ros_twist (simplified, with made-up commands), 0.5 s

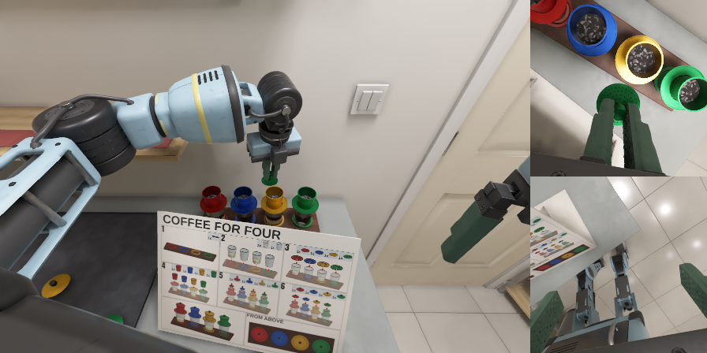R 300 -198 414, 0 0 -100, -14 -99 0, 110. L 551 120 273, 14 10 -99, 55 -84 0, 11. Base. Head 15 40. Camera 135 22 620, 74 20 -64, 26 -97 0

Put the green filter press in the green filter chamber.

right_twist: {linear: {x: 0.000, y: 0.000, z: 0.000}, angular: {x: 0.00, y: 0.00, z: 0.00}}
right_gripper: {position: 0.110}
left_twist: {linear: {x: 0.123, y: -0.143, z: -0.108}, angular: {x: 0.01, y: 0.02, z: -0.08}}
left_gripper: {position: 0.000}
cmd_vel: {linear: {x: 0.000, y: 0.000}, angular: {z: 0.000}}
head: {pan: 0.00, tilt: 0.00}
